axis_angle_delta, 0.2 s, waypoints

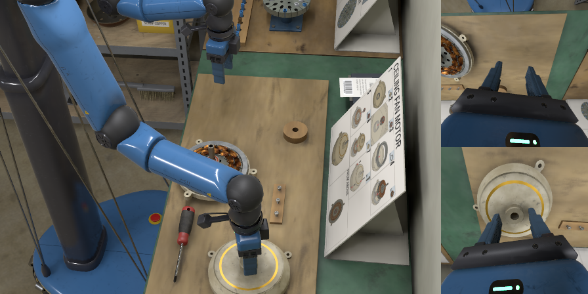R 487 -400 80, 0 0 -100, -27 96 0, 58. L 360 119 159, 0 -1 -100, 19 98 -1, 51. Base. Camera 640 -1313 1436, -14 67 -73, 99 15 -6

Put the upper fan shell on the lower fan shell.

right position: 0.0 0.0 -1.1; rotation: -0.36 -0.93 0.05 0.1
left position: 0.0 0.0 0.0
base: 0.0 0.0 0.0
